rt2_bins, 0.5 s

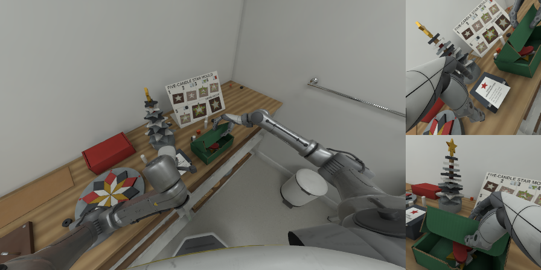R 637 -172 151, -9 56 -83, 77 57 30, 37, tips 14 22 134, 25 74 135, 6 77 135, -11 79 132. L 452 68 178, 14 1 -99, -99 -8 -14, 58, tips 10 -1 134, 17 -102 136, 7 -47 80, -11 -44 71. Base. Head -8 48. Camera 132 -13 699, 66 -10 -74, -14 -99 0

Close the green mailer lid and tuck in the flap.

0 115 120 100 147 100 126 160 128 124 129 128 129 128 128 131 128 128 130 128 128 128 128 128 128 128 113 128 128 128 128 128 128 128 128 128 128 128 128 128 128 128 128 128
